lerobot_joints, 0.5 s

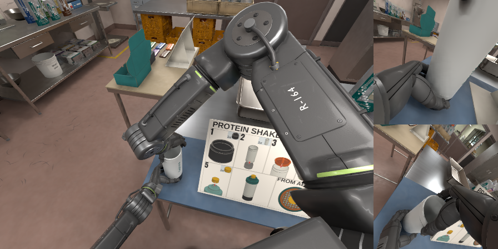R joints 112 8 -130 113 78 -81 153, 450 -71 183, 0 1 -100, 64 -77 0, 74, tips 13 -3 105, 18 85 106, 3 81 106, -11 78 102, -23 80 89. L joints 10 19 -53 95 -12 -22 105, 446 -72 35, 15 -86 -49, -99 -17 0, 65, tips 13 -1 104, 18 -78 106, 4 -79 105, -10 -77 102, -23 -76 91. Torso joints 792. Base. Camera 127 -24 662, 64 -22 -73, -32 -95 0
{"right_j1.pos": 111.5, "right_j2.pos": 7.9, "right_j3.pos": -130.0, "right_j4.pos": 112.8, "right_j5.pos": 77.8, "right_j6.pos": -80.6, "right_j7.pos": 153.5, "right_grip.pos": 91, "right_thumb_x.pos": 12.7, "right_thumb_y.pos": -3.1, "right_thumb_z.pos": 104.8, "right_index_x.pos": 17.6, "right_index_y.pos": 84.7, "right_index_z.pos": 105.7, "right_middle_x.pos": 3.1, "right_middle_y.pos": 81.5, "right_middle_z.pos": 106.1, "right_ring_x.pos": -10.8, "right_ring_y.pos": 78.0, "right_ring_z.pos": 102.3, "right_little_x.pos": -23.1, "right_little_y.pos": 80.0, "right_little_z.pos": 89.4, "left_j1.pos": 9.6, "left_j2.pos": 19.0, "left_j3.pos": -53.1, "left_j4.pos": 95.0, "left_j5.pos": -11.7, "left_j6.pos": -22.4, "left_j7.pos": 104.9, "left_grip.pos": 81, "left_thumb_x.pos": 13.3, "left_thumb_y.pos": -0.5, "left_thumb_z.pos": 104.4, "left_index_x.pos": 18.4, "left_index_y.pos": -77.7, "left_index_z.pos": 105.6, "left_middle_x.pos": 3.7, "left_middle_y.pos": -79.1, "left_middle_z.pos": 105.2, "left_ring_x.pos": -10.2, "left_ring_y.pos": -76.6, "left_ring_z.pos": 101.8, "left_little_x.pos": -22.8, "left_little_y.pos": -75.7, "left_little_z.pos": 91.1, "t1.pos": 792.5, "forward.pos": 0.0, "left.pos": 0.0, "turn_left.pos": 0.0}

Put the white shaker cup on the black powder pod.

{"right_j1.pos": 112.2, "right_j2.pos": 6.7, "right_j3.pos": -130.6, "right_j4.pos": 111.8, "right_j5.pos": 80.0, "right_j6.pos": -80.3, "right_j7.pos": 154.0, "right_grip.pos": 74, "right_thumb_x.pos": 12.8, "right_thumb_y.pos": -2.3, "right_thumb_z.pos": 104.8, "right_index_x.pos": 17.6, "right_index_y.pos": 83.5, "right_index_z.pos": 105.7, "right_middle_x.pos": 3.1, "right_middle_y.pos": 81.3, "right_middle_z.pos": 107.2, "right_ring_x.pos": -10.8, "right_ring_y.pos": 78.9, "right_ring_z.pos": 102.3, "right_little_x.pos": -23.1, "right_little_y.pos": 80.1, "right_little_z.pos": 89.3, "left_j1.pos": 9.4, "left_j2.pos": 18.8, "left_j3.pos": -53.0, "left_j4.pos": 94.6, "left_j5.pos": -12.0, "left_j6.pos": -22.4, "left_j7.pos": 104.9, "left_grip.pos": 62, "left_thumb_x.pos": 11.1, "left_thumb_y.pos": -37.0, "left_thumb_z.pos": 98.7, "left_index_x.pos": 16.7, "left_index_y.pos": -58.2, "left_index_z.pos": 104.6, "left_middle_x.pos": 3.7, "left_middle_y.pos": -68.4, "left_middle_z.pos": 104.1, "left_ring_x.pos": -9.9, "left_ring_y.pos": -70.6, "left_ring_z.pos": 102.0, "left_little_x.pos": -22.7, "left_little_y.pos": -75.6, "left_little_z.pos": 91.1, "t1.pos": 792.2, "forward.pos": -0.1, "left.pos": 0.1, "turn_left.pos": 0.0}
